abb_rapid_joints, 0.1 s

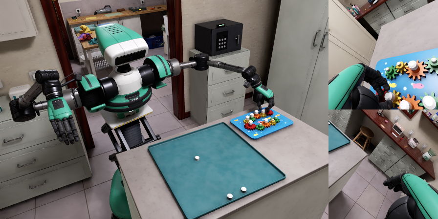R joints 105 100 -51 126 -84 95 -149, 359 -381 1148, 0 -1 -100, 100 -8 0, 96, tips 15 -12 123, 21 106 124, 4 106 125, -13 107 122, -28 104 102. L joints 67 86 -55 83 73 -58 24, 532 591 937, 0 1 -100, -92 -40 -1, 16, tips 16 -31 124, 25 -63 125, 5 -61 125, -10 -43 56, -22 -41 51. Torso joints 212. Base. Camera 1177 -467 1665, -72 45 -52, 57 82 -7
T_ROB_R: MoveAbsJ [104.6,100.2,-50.8,125.9,-83.7,94.9,-148.8], vmax, fine, tool0;
T_ROB_R: g_MoveTo 96.0;
T_ROB_R: Set_thumb [14.9,-12.0,123.1];
T_ROB_R: Set_index [21.1,105.7,124.2];
T_ROB_R: Set_middle [3.9,106.3,125.3];
T_ROB_R: Set_ring [-12.5,106.7,121.6];
T_ROB_R: Set_little [-28.1,104.4,102.2];
T_ROB_L: MoveAbsJ [67.4,85.8,-55.2,83.0,72.5,-57.8,24.0], vmax, fine, tool0;
T_ROB_L: g_MoveTo 16.0;
T_ROB_L: Set_thumb [15.9,-30.6,124.4];
T_ROB_L: Set_index [24.5,-62.6,125.3];
T_ROB_L: Set_middle [5.1,-60.7,125.3];
T_ROB_L: Set_ring [-10.3,-43.2,55.6];
T_ROB_L: Set_little [-22.0,-41.4,50.7];
Set_torso [212.0];
Set_base [0.0,0.0,0.0];

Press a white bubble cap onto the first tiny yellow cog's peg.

T_ROB_R: MoveAbsJ [104.6,100.2,-50.9,125.9,-83.8,94.8,-148.8], vmax, fine, tool0;
T_ROB_L: MoveAbsJ [69.3,84.4,-53.4,83.6,72.0,-61.5,23.0], vmax, fine, tool0;
T_ROB_L: g_MoveTo 32.5;
T_ROB_L: Set_thumb [14.9,-21.6,124.4];
T_ROB_L: Set_index [24.5,-72.6,125.3];
T_ROB_L: Set_middle [5.1,-71.6,125.3];
T_ROB_L: Set_ring [-10.3,-40.2,58.6];
T_ROB_L: Set_little [-22.0,-40.4,51.7];
Set_base [0.1,-0.1,0.0];
